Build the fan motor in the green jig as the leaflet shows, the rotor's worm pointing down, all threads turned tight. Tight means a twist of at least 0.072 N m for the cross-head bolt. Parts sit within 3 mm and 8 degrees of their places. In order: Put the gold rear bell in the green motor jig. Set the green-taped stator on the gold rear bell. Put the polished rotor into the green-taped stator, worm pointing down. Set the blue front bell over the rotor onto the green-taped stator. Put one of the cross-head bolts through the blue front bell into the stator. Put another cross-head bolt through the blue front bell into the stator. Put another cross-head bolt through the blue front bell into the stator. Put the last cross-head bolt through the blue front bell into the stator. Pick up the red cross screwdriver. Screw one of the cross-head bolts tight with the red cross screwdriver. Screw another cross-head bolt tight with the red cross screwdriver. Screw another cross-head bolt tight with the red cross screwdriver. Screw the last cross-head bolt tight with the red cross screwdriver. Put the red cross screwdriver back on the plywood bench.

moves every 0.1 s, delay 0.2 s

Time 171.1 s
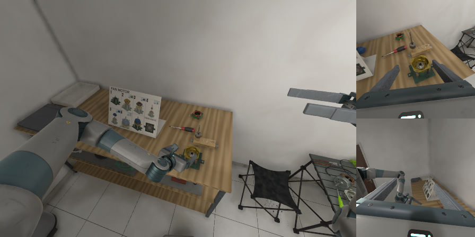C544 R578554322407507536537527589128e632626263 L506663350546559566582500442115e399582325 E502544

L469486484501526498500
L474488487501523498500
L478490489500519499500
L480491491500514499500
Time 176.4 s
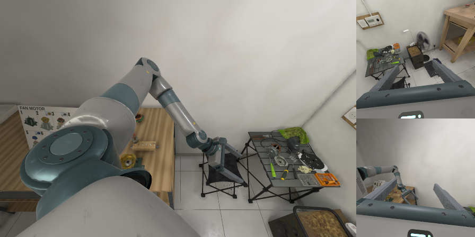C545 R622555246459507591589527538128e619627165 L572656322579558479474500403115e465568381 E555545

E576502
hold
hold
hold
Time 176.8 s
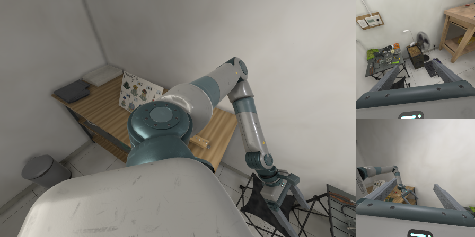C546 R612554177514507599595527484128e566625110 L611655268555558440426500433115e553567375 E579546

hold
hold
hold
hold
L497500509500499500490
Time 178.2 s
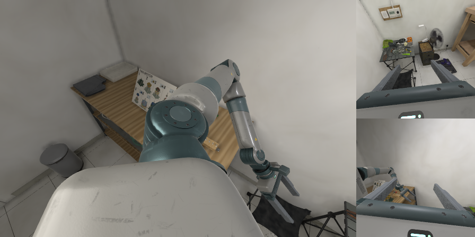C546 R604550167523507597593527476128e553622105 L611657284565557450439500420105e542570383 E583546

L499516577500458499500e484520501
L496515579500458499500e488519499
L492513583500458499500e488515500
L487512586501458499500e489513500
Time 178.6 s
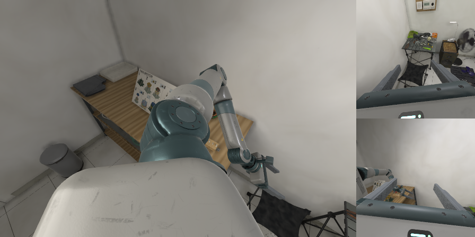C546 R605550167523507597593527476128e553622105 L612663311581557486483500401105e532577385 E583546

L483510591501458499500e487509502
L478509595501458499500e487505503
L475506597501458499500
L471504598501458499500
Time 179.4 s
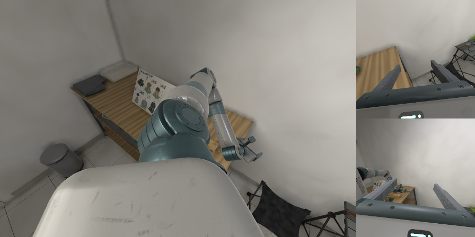C546 R605550167523507597593527476128e553622105 L600669366564555553564500423105e522579388 E583546

L466494587501458500500
L468493582501458500500
L469492577501458500500
L471492571500458500500
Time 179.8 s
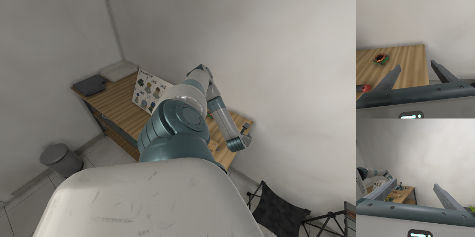C546 R605550167523507597593527476128e553622105 L591668394536555575590500456105e520576390 E583546

L472493567500458500500
L473495563500458499500e519501494
L474497559501460500500
L476500554501463500500
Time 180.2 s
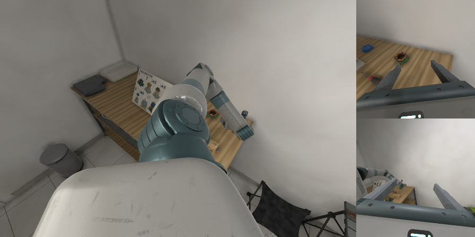C546 R605550167523507597593527476128e553622105 L582666416501555584600500499105e522576389 E583546

L477505549501467500500
L478511545500472500500
L480518538500479499500
L482524532500486499500
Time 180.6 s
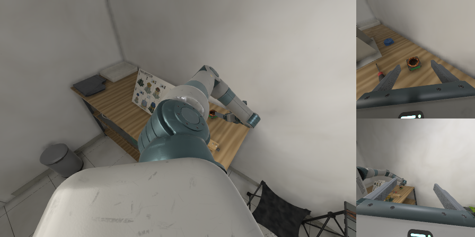C546 R605550167523507597593527476128e553622105 L575667433469554578593501537105e529579386 E583546

L486524523
L490520516501497500500
L494512508
L497506503
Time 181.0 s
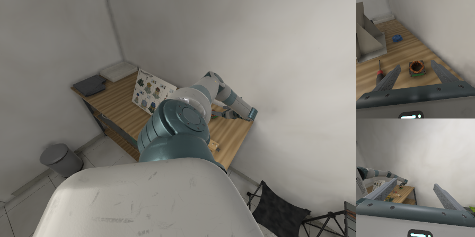C546 R604550167523507597593527476128e553622105 L570673442457555572586500551105e532583383 E583546

hold
hold
L499499500
hold
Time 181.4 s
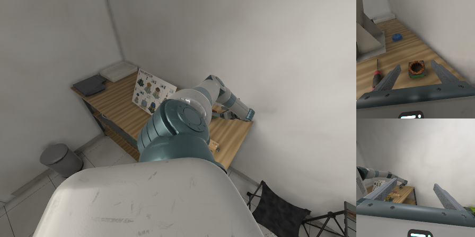C546 R604550167523507597593527476128e553622105 L569677444456554572586500552105e533586382 E583546

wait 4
L499499498
hold
hold
hold
L498504502
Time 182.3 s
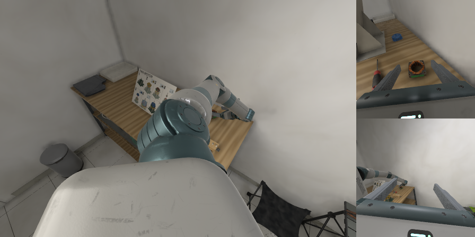C546 R604550167523507597593527476128e553622105 L569677444457554572586500551105e533586382 E583546

L495510506
L492520511
L490527514
L490530516
L490528515
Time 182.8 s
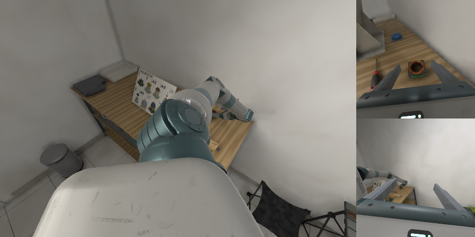C546 R604550167523507597593527476128e553622105 L567680446456554572586500552105e534589380 E583546

L491523512
L493516509
L495509505499501499500
L497504503
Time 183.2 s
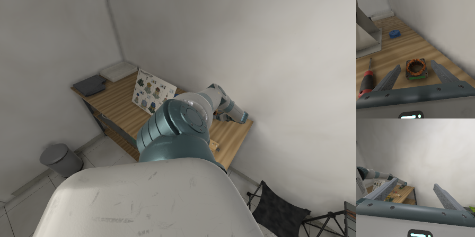C546 R604550167523507597593527476128e553622105 L564689450456554572586500552105e537596376 E583546

hold
L499500500500500500500
hold
hold
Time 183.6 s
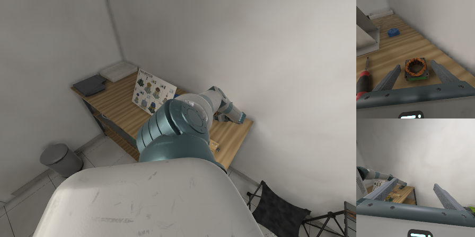C546 R604550167523507597593527476128e553622105 L564691452457555572586500551105e536596376 E583546

L499498499
hold
hold
hold
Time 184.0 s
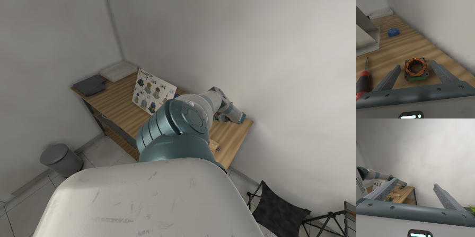C546 R604550167523507597593527476128e553622105 L564691452457554572586500551105e537597375 E583546

L499499499500500500460
L499499499500500500460
L499499499500500500460
L499499499500500500460
L499497499500500500490
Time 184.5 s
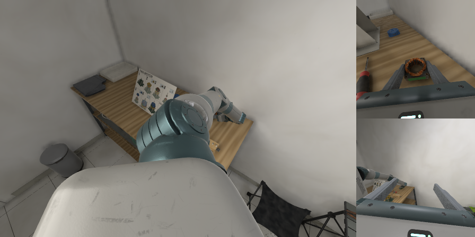C546 R604550167523507597593527476128e553622105 L564691452457554572586500551073e537597375 E583546

L499490499500500500490
L500480497500501500490
L504469488500505500500e485470522
L508461476500510500500
L515463457500517500500
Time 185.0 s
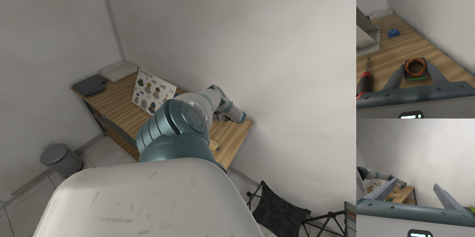C546 R604550167523507597593527476128e553622104 L564687451458555572586500550073e534593378 E583546

L521470439501523500500
L527480425501528500500
L532488416501531500500
L534493412500533500500e499497501
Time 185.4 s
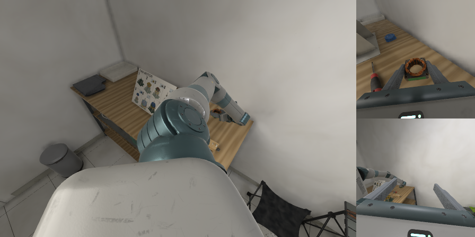C546 R604550167523507597593527476128e553622104 L570678436474554580595500531073e526582385 E583546

L535497409500533500500e507504496
L536497408500533500500e512507493
L536498407500533500500e517511490
L536496407500533500500e520512488
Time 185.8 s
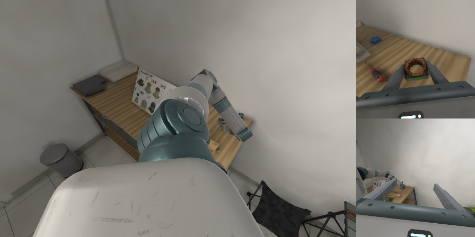C546 R604550167523507597593527476128e553622105 L581677410502554584600500497073e526582386 E583546

L537495406500533500500
L537492406500533500500
L536491406500532500500
L536489405500533499500e529511482
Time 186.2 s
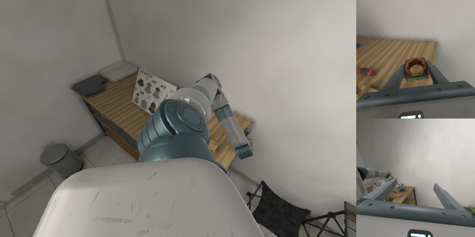C546 R604550167523507597593527476128e553622105 L592676383530555578593500464073e532586382 E583546

L535487406500533499500
L534485405500534499500
L532484404500535500500
L530482403500536500500e530502482
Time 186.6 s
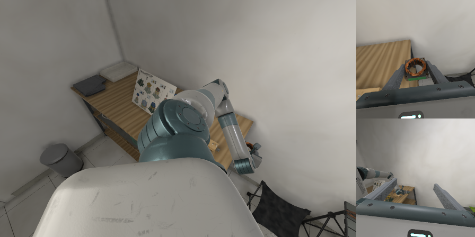C546 R604550167523507597593527476128e553622105 L602674358552554566578500438073e538589379 E583546

L527481403500537500500e530498483
L525480402500538500500e531494483
L523480401500539500500e531492482
L521480401500537499500e534491479
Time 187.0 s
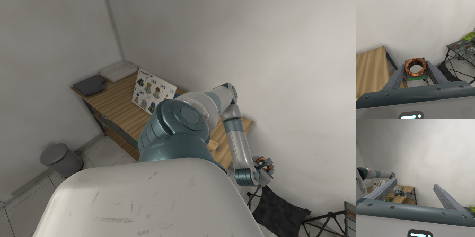C546 R604550167523507597593527476128e553622105 L612669329572555542550500413073e546590373 E583546

L519480401500535499500
L518480405500531499500
L516481412500525500500
L514484423500519500500e537496466
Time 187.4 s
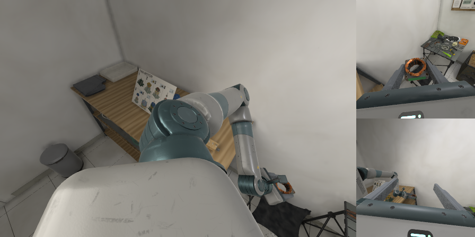C546 R604550167523507597593527476128e553622105 L619664300583555512514500401073e556588368 E583546

L512486436499513500500e533498466
L509489451e528499469
L507491464
L504494478
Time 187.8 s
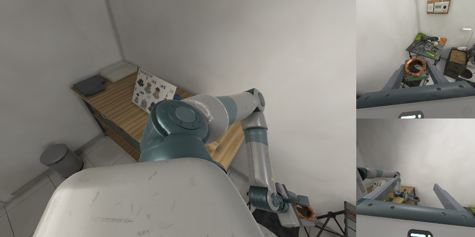C546 R604550167523507597593527476128e553622105 L624660277583555495494500400073e567587358 E583546

L502496488500501499500
hold
hold
hold
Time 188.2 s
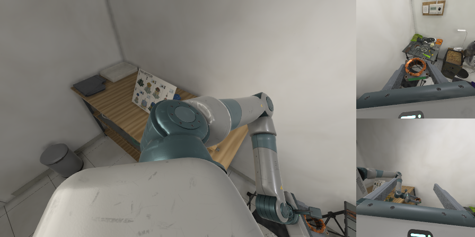C546 R604550167523507597593527476128e553622105 L625658269583555493492500400073e572587352 E583546

hold
hold
hold
L498498502
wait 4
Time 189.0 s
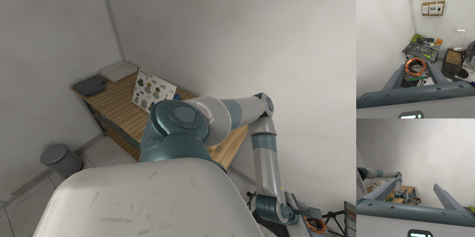C546 R604550167523507597593527476128e553622105 L625658269583555493492500400073e572587352 E583546

B499501501
B495504509
B488511522
B479518538
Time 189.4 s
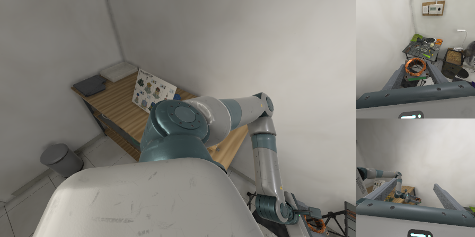C546 R604550168522507597593527477128e553622106 L625658271583555494492500400073e571587353 E583546

B470525551
B463529563
B459533571
B457534576
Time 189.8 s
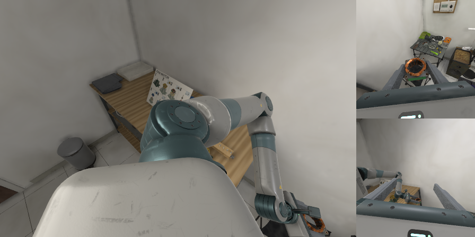C545 R602551178519507598594527480128e553623113 L619659281584555497496500400073e562588361 E583546

B456535577
B457533576
B460531570
B465527561
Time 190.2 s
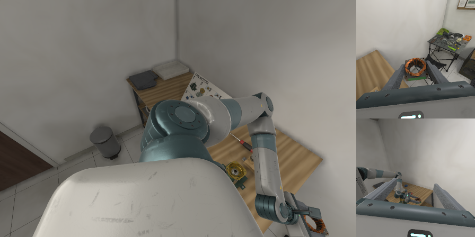C546 R605554169521507598594527478128e554626102 L624662272584555495494500400073e575591348 E583546

B472523549
B481516535
B490509520
hold
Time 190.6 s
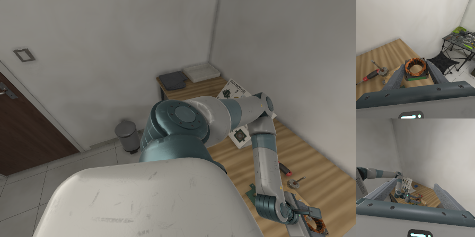C546 R605553171521507597594527478128e556625107 L625661274584554494493500400073e571590354 E583546

hold
hold
hold
hold
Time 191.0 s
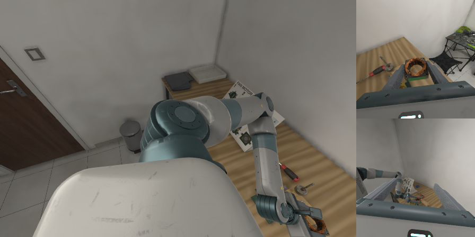C546 R609553168523507597593527476128e557625106 L630661270583555493492500400073e576590352 E583546

hold
hold
hold
hold
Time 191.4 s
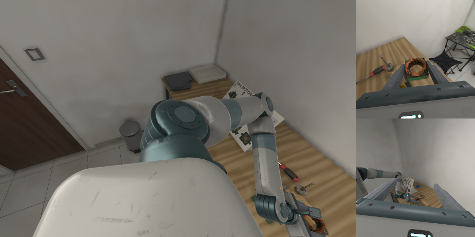C546 R607553169523507597593527476128e557625106 L628661271584555493492500400073e575590353 E583546

hold
hold
hold
E498500
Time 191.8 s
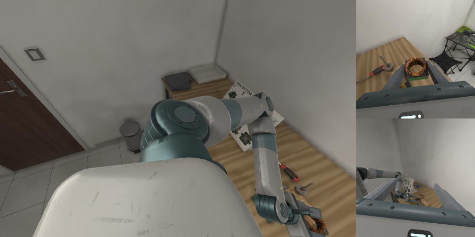C546 R608553168523507597593527476128e556625106 L628661271583555493492500400073e575590353 E583546

E485501
E458502
E424504
E391505
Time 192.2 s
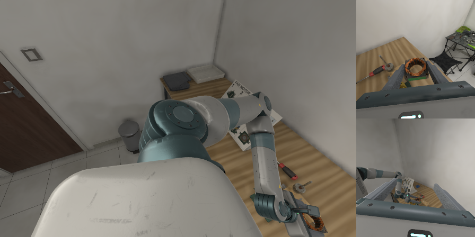C546 R608553170522507597594527477128e558625107 L628661272584555494493500400073e574590354 E580546

E365506
E350507
E347507
E357507
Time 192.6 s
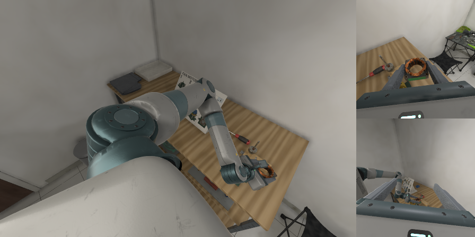C547 R621553210486507599596527512128e596625134 L604661313580555524528500404073e524590371 E552548

E378506
E409505
hold
hold
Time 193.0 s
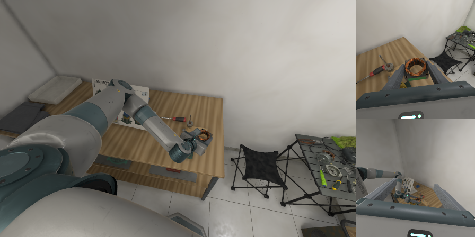C549 R610558287433507573572527564128e633630209 L537666361553555565578500437073e439595364 E523549

hold
hold
hold
hold
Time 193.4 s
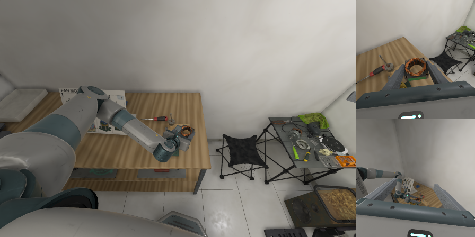C549 R595553299420507560559527576128e631625227 L510661359540555574588500453073e413590343 E516549

hold
L492500498500503500500
L486502496500506500500
L478505494501512500500
L473507492501517500500
L466511489501522500500e435486477
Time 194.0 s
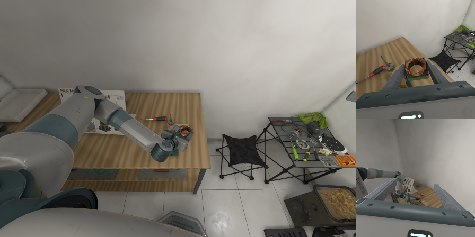C549 R595553299420507560559527576128e631625227 L506662359543555572586500448073e408588342 E516549

L462512488500525500500e427483470
L462511489500527500500e428482466
L466506491500527500500e435482465
L474501493501527500500e447481470
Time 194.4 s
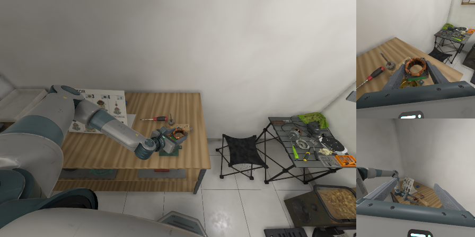C549 R595553299420507560559527576128e631625227 L497665356559554560571500430073e388583335 E516549

L480497495501527500500
L485494496501527500500
L487493497500527500500
L489493497500527500500
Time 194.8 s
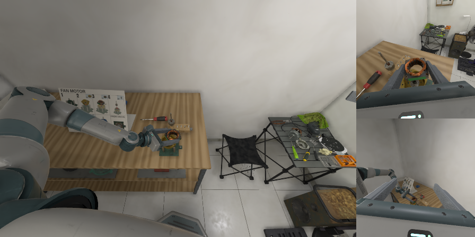C549 R595553299420507560559527576128e632625228 L491666355574554541548500412073e374578327 E516549

L489495496500527500500
L488498496501526501500
L488502497501525501500
L489509497501522500500
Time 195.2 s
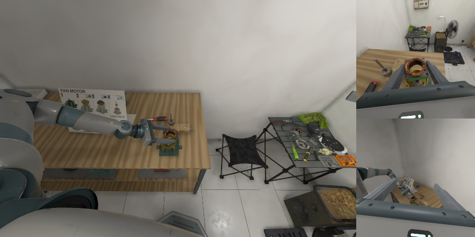C549 R595553299420507560559527576128e632625227 L488665354582554518521500402073e366579321 E516549

L491514497500518500500
L494517497500511499500
L497516498
L499512498
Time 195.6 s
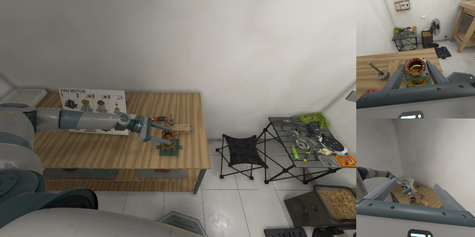C549 R595553299420507560559527576128e632625228 L485668354584555501501500400073e366587316 E516549

hold
hold
hold
hold
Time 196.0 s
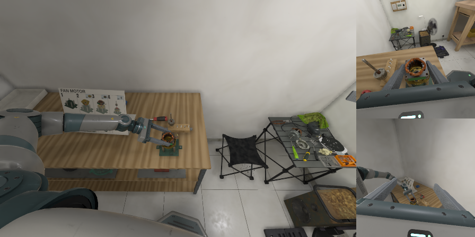C549 R595553299420507560559527576128e632625227 L485672353584554499499500400073e367590315 E516549

hold
hold
L500498499
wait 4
L500498499
hold
hold
L501499500500501500500
L501500500
L501503500
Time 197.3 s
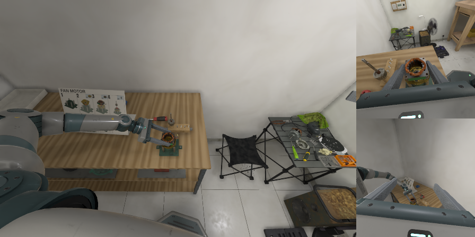C549 R595553299420507560559527576128e632625227 L485672353584554499499500400073e367590315 E516549

L501504499
L501506498
L500505498
L500504499
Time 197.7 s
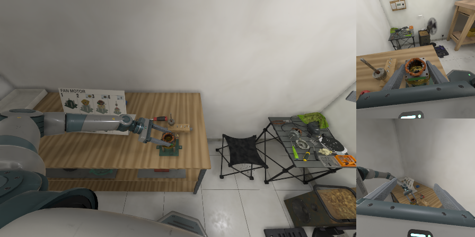C549 R595553299420507560559527576128e632625227 L485673354584554499498500400073e368591316 E516549

L499503499
hold
hold
hold
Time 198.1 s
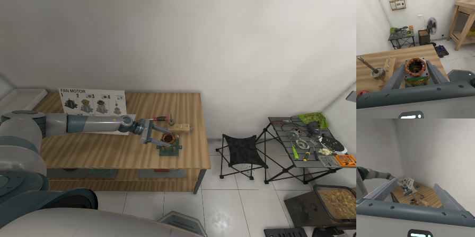C549 R595553299420507560559527576128e632625227 L486675354584554499498500400073e368593316 E516549

hold
L500498499
L500497499
L499497499
hold
L499498499
L499499498
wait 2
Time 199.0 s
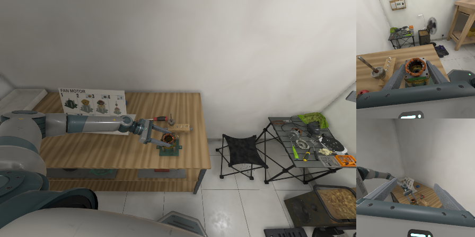C549 R595553299420507560559527576128e632625227 L485675353584554499498500400073e368593315 E516549

hold
hold
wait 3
L500500499500500500532
hold
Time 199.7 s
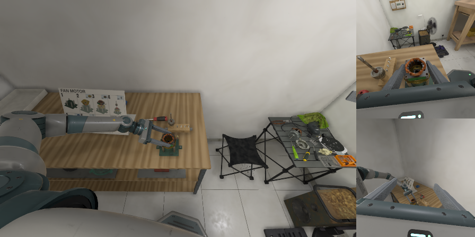C549 R595553299420507560559527576128e632625228 L485675353584554499498500400073e368593316 E516549

hold
hold
L497495499
L492487499
L484475500
